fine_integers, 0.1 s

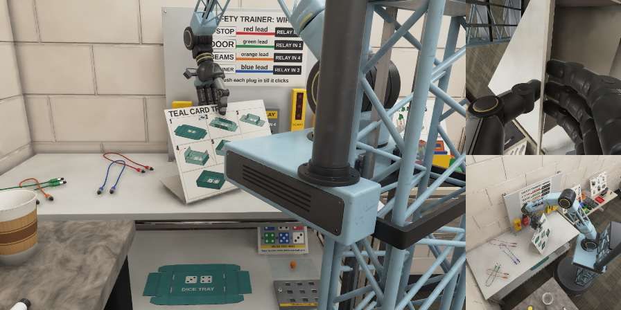R 623 -54 265, -49 -2 -87, 87 5 -49, 0, tips 0 -11 175, 30 10 177, 0 10 177, -30 10 177. Camera -358 591 474, 77 -56 -30, -58 -81 1
62321,-5399,26521,-18849,-19872,5137,0,0,-1059,17513,3034,1045,17733,0,1014,17734,-3034,986,17749

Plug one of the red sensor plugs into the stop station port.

62193,-5413,27068,-18812,-19836,5189,0,0,1160,16354,3034,-141,17217,0,-99,17227,-3034,-182,17285
